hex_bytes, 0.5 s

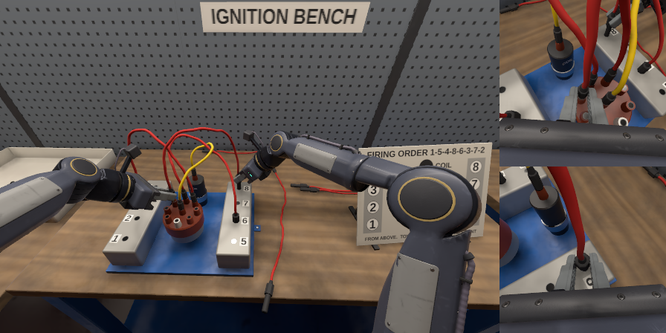R -34 446 534, -59 75 31, 47 0 88, 19. L -226 408 412, 47 70 54, 76 -1 -65, 14. Base. Camera 1434, 0 60 80, 100 0 0

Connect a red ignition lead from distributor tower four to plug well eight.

7A480286F800800800FFF7B77FD84A800800800FFF800800800
